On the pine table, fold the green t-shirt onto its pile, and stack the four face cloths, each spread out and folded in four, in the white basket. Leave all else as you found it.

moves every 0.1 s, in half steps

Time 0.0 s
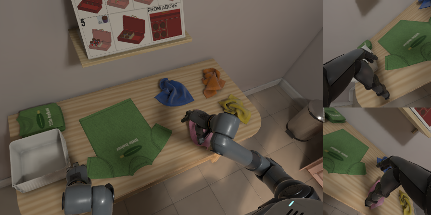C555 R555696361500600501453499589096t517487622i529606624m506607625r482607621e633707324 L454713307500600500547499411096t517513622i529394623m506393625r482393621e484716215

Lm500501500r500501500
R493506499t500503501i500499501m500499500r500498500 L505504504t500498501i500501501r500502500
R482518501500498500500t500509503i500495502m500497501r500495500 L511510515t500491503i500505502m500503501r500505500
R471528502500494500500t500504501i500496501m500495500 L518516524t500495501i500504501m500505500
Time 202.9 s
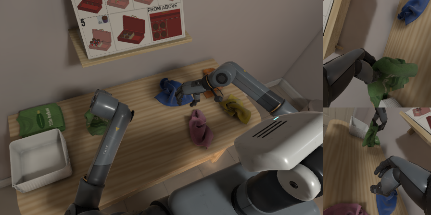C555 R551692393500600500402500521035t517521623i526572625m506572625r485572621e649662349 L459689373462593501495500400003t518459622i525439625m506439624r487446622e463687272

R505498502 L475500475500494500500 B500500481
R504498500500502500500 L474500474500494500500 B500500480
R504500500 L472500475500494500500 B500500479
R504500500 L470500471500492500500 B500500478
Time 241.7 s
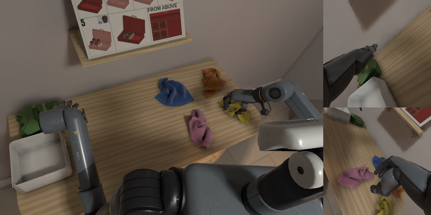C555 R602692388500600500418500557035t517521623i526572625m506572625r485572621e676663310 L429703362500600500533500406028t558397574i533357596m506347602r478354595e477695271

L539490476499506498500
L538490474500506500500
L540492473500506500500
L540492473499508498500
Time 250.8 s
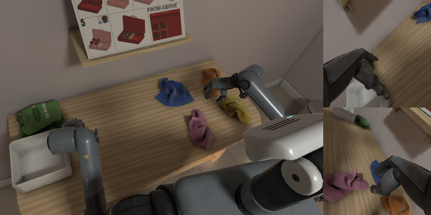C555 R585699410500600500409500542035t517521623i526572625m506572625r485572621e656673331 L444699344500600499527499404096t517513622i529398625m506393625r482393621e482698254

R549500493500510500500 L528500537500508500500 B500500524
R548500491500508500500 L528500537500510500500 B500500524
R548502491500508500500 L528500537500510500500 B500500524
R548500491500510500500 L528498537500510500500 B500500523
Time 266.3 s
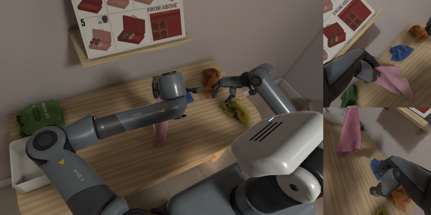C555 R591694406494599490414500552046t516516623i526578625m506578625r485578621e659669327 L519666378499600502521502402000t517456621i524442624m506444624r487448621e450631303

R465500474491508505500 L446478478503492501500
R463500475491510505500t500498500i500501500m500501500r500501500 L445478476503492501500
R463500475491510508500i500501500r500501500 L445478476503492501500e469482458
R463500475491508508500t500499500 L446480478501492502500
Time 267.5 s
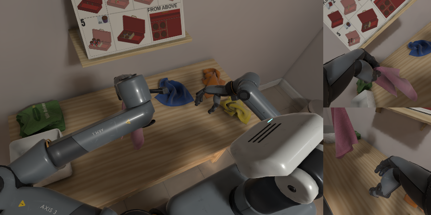C555 R570694392478594475424500566050t517514623i527580625m506580625r484580621e656676324 L489655365497600507537508408000t517456621i524443624m506444624r487448621e434625276

R484500488497504502500 L476490490501496502500t505471484r500501500
R491500492 L484494493
R496500498 L494498497
hold
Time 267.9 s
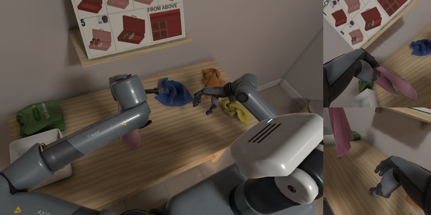C555 R568694390478594474425500567050t517514623i527580625m506580625r484580621e655677324 L486654364497600508538508408000t517456621i524443624m506444624r487448621e434625272

hold
hold
hold
R492500502498500504500 L500498500500504500500
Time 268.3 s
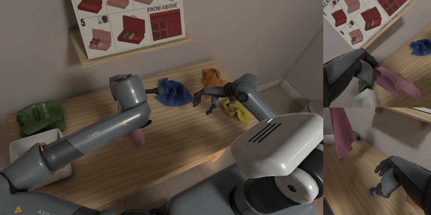C555 R568694390477594474425500567050t517514623i527580625m506580625r484580621e655677324 L486654364497600508538508408000t517456621i524443624m506444624r487448621e434625272

R484500504494498506500 L500498500500508500500
R478500506492496507500 L498500501500510500500e494492485
R472498507492494507500 L497500499500512500500
R468498509492494509500 L499500498500514500500
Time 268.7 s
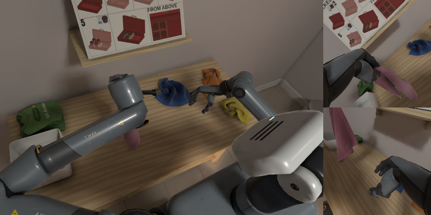C555 R562694392474591468423500564050t517514623i527580625m506580625r484580621e652677328 L486654364497600508530508405000t517456621i524443624m506444624r487448621e433623270

R468500509490494510500 L499500498500516500500
R466498510487492510500 L500500500500518500500
R465498511487492510500 L501500502500520500500
R460498511487492510500 L501500502502520499500
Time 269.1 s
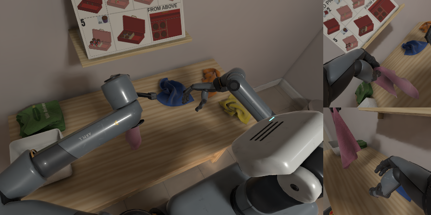C555 R555694394469585458420500560050t517514623i527580625m506580625r484580621e647678334 L486654364498600508517508402000t517456621i524443624m506444624r487448621e432623267

R459500509485492511500 L500500500502522499500
R459498509485494511500 L499500498500522500500
R459498512487494510500 L499498498500522500500
R458500510487492510500 L500498500500524500500
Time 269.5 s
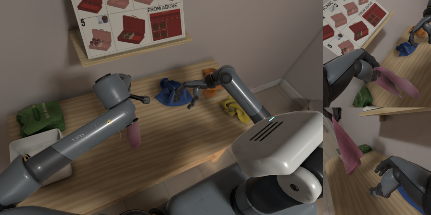C555 R545693396465578447416500555050t517514623i527580625m506580625r484580621e639680341 L486654364500600509500509400000t517456621i524443624m506444624r487448621e432623263

R459500509487492510500 L500500500500524500500
R460500507488494507500 L500500500500522500500
R462500506488496507500 L500498500500522500500
R461500504490496506500 L500498500500522500500
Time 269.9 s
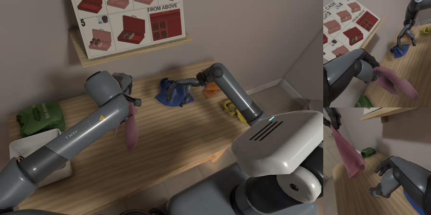C555 R537693397464570438414500551050t517514623i527580625m506580625r484580621e631681347 L486654364501600509483509402000t517456621i524442624m506444624r487448621e432623261

R461500504491494508500 L499500498500522500500
R457502501491494508500 L500500500500520500500
R454502501490494506500 L498500501500520500500
R453502502489496504500 L500500500499518498500
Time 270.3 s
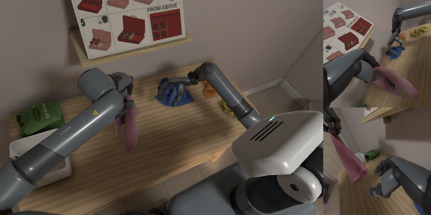C555 R527693397464563431411500547050t517514623i527580625m506580625r484580621e623681351 L486654364502600508468509406000t517456621i524442624m506444624r487448621e432623260

R452502500490496506500 L499500498499516498500
R451502498491494505500 L500498500500514500500
R453502499491494505500 L500498500500514500500
R454502501491496505500 L500500500500512500500
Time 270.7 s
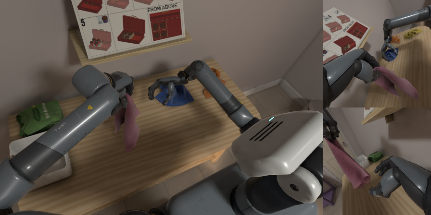C555 R516694397465556425410500543050t517514623i527580625m506580625r484580621e613681354 L486654364504600508458509410000t517456621i524442624m506444624r487448621e432623260

R455504498491496505500 L500500500500508500500
R457502497490496503500 L500500500500506500500
R462502498492496502500
R465502499493498504500 L502500499500502500500
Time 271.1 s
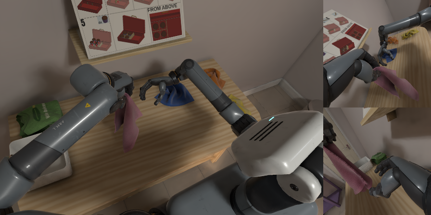C555 R507694396466550421408500540050t517514623i527580625m506580625r484580621e604679357 L486654364504600508455509411000t517456621i524442624m506444624r487448621e432623260

R469502497495498503500
R474502499495498503500
R481500499497498502500
R490500499
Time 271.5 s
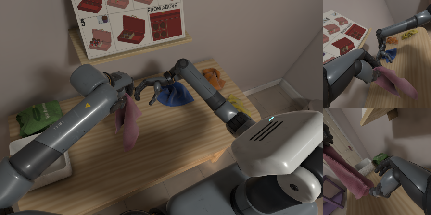C555 R502695396466547418408500538050t517514623i527580625m506580625r484580621e599678358 L486654364504600508455509411000t517456621i524442624m506444624r487448621e432623260

hold
hold
hold
hold
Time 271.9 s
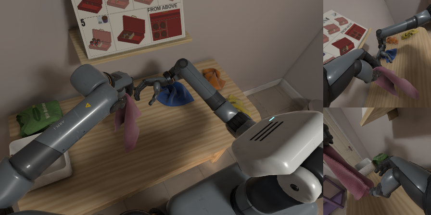C555 R502695396466547418408500538050t517514623i527580625m506580625r484580621e599678358 L486654364504600508454509411000t517456621i524442624m506444624r487448621e432623260

hold
hold
hold
hold
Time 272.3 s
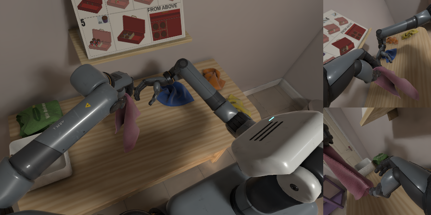C555 R502695396466547418408500538050t517514623i527580625m506580625r484580621e599678358 L486654364504600508455509411000t517456621i524442624m506444624r487448621e432623260

hold
hold
hold
hold
hold
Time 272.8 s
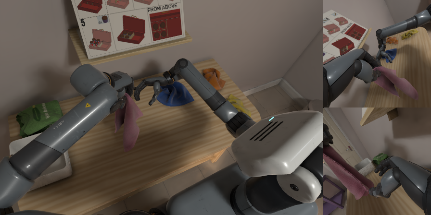C555 R502695396466547418408500538050t517514623i527580625m506580625r484580621e599678358 L486654364504600508455509411000t517456621i524442624m506444624r487448621e432623260

R503502498498506501500
R509504495498512501500
R515506489497516502500
R518506487497518502500
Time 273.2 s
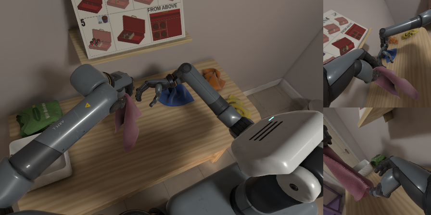C555 R504696395458545421412500547050t517514623i527580625m506580625r484580621e603682355 L486654364504600508455509411000t517456621i524442624m506444624r487448621e432623260

R518508487497520502500
R517508486497522502500
R517510486497520502500
R515508487497518502500
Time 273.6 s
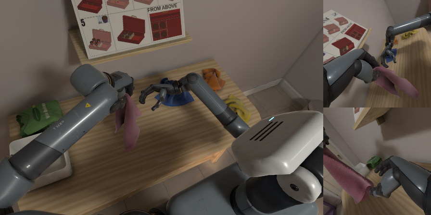C555 R507697392446543428420500560050t517514623i527580625m506580625r484580621e611688346 L486654364504600508454509411000t517456621i524442624m506444624r487448621e432623260

R513508486498514501500
R511510487498510501500
R504512486498506501500
R497510486500504500500
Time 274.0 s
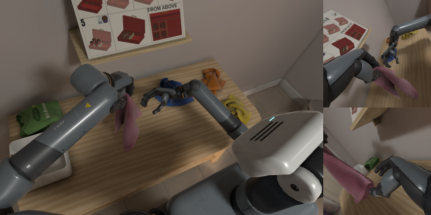C555 R509700389441542431424500565050t517514623i527580625m506580625r484580621e616691341 L486654364504600508454509411000t517456621i524442624m506444624r487448621e432623260

R490510483
R485512478500502500500
R480514477
R477514476500502500500
